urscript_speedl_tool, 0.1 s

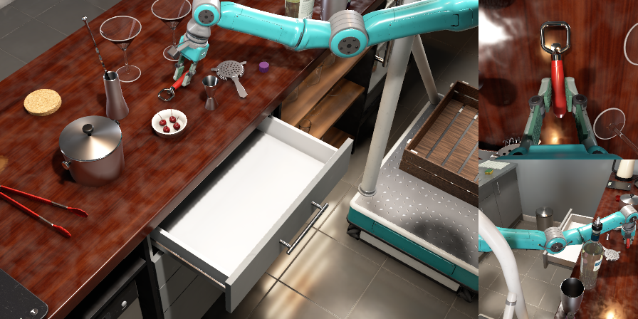R -160 1209 1396, -33 94 -11, -79 -21 58, 20. Camera 2187, 0 75 66, 100 0 0

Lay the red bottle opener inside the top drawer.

speedl(in_tool([0.109, -0.011, -0.145, 0.00, 0.00, 0.00]), a=5)
rq_move(253)
